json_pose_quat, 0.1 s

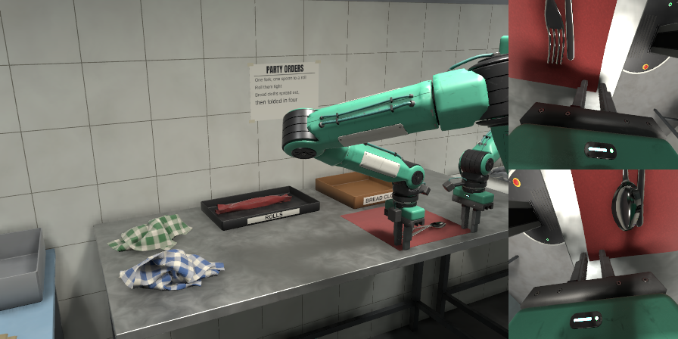R 364 -146 16, -1 0 -100, 100 -8 -1, 23. L 387 123 17, 0 -1 -100, -100 8 0, 23. Base. Camera -411 1031 567, 85 -46 -27, -48 -88 -3
{"right": {"position": [0.364, -0.146, 0.016], "rotation": [0.003, -0.733, -0.680, 0.004], "gripper": 0.023}, "left": {"position": [0.387, 0.123, 0.017], "rotation": [0.003, 0.679, -0.735, 0.004], "gripper": 0.023}, "base": [0.000, 0.000, 0.000]}

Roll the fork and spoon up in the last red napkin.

{"right": {"position": [0.363, -0.146, 0.012]}, "left": {"position": [0.386, 0.124, 0.013], "rotation": [0.003, 0.678, -0.735, 0.005]}}
